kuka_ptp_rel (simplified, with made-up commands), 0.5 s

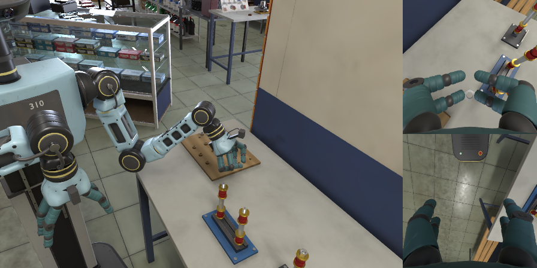R joints 100 19 -83 99 101 -99 -9, 412 -8 292, 0 0 -100, 0 100 0, 112, tips 19 -66 131, 19 66 131, -19 66 131, -19 -66 131. L joints 12 5 40 122 8 -97 74, 450 497 175, 58 24 -78, 38 -93 -1, 12, tips 19 14 109, 19 -14 109, -19 -15 109, -19 14 109. Torso joints 787. Base. Camera 883 -94 802, -60 57 -57, 67 74 3

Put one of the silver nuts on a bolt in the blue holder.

R: PTP_REL {A1 -0.03, A2 0.00, A3 -0.04, A4 0.11, A5 -0.05, A6 0.06, A7 0.09}
L: PTP_REL {A1 1.72, A2 -2.92, A3 -10.67, A4 1.73, A5 -6.14, A6 -1.56, A7 5.01}
L: GRIP(11.9)
L: SET_middle({middle_x 0.0, middle_y 1.5, middle_z 0.2})
